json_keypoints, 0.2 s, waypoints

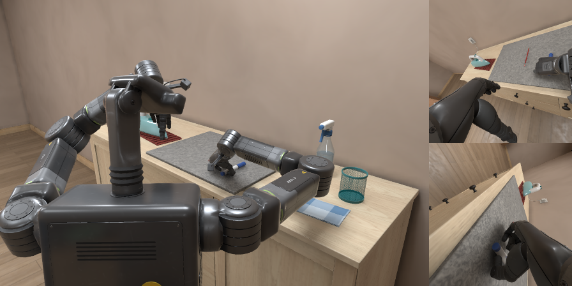R 635 -213 15, 35 -36 -86, 71 70 0, 20, tips 17 22 106, 17 72 108, 6 44 74, -10 40 66, -22 39 60. L 504 -9 237, 0 0 -100, -100 0 0, 96, tips 15 12 123, 21 -106 124, 4 -106 125, -13 -107 122, -28 -104 102. Camera -501 -185 566, 94 1 -35, 1 -100 -2
{"right": {"points": [592.6, -170.0, 119.1, 620.7, -227.1, 15.4, 649.3, -198.8, 15.4], "thumb": [16.6, 22.4, 106.5], "index": [16.7, 71.7, 107.6], "middle": [6.0, 43.7, 73.9], "ring": [-9.7, 40.3, 66.2], "little": [-21.6, 39.1, 59.8]}, "left": {"points": [504.1, -8.6, 356.6, 445.9, -8.6, 236.7, 561.9, -8.5, 236.5], "thumb": [15.1, 12.0, 123.1], "index": [21.1, -105.7, 124.2], "middle": [4.0, -106.2, 125.3], "ring": [-12.5, -106.9, 121.5], "little": [-28.1, -104.4, 102.2]}}

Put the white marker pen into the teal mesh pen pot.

{"right": {"points": [592.5, -169.4, 116.5, 620.5, -226.6, 12.8, 649.3, -198.0, 12.8], "thumb": [16.7, 22.2, 106.6], "index": [16.5, 71.8, 107.7], "middle": [6.0, 42.8, 73.4], "ring": [-9.7, 40.3, 66.3], "little": [-21.5, 39.1, 59.9]}, "left": {"points": [504.0, -9.1, 356.7, 445.9, -9.0, 236.7, 561.9, -9.0, 236.6]}}
